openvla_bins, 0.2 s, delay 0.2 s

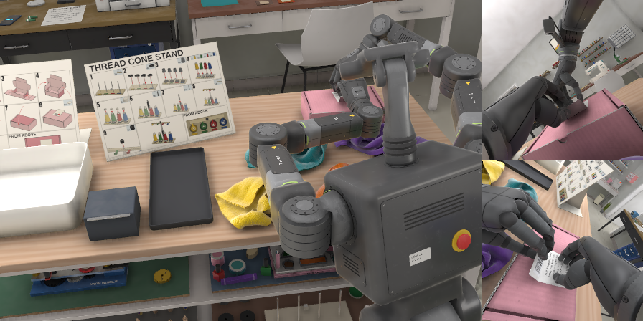R 338 -220 1676, 3 89 45, -100 -1 8, 28, tips 15 25 125, 21 69 126, 4 68 125, -12 69 122, -28 71 110. L 340 -206 1613, -4 3 100, 10 100 -2, 10, tips 16 -33 124, 21 -57 125, 5 -57 125, -13 -53 120, -27 -58 109. Base. Camera 856, -5 -83 -56

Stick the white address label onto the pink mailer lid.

128 128 128 128 128 128 79 128 128 128 128 128 128 128 128 128 128 128 128 128 128 128 128 128 128 128 128 128 54 128 130 129 128 126 129 128 126 129 128 126 127 128 126 128 128 128 128
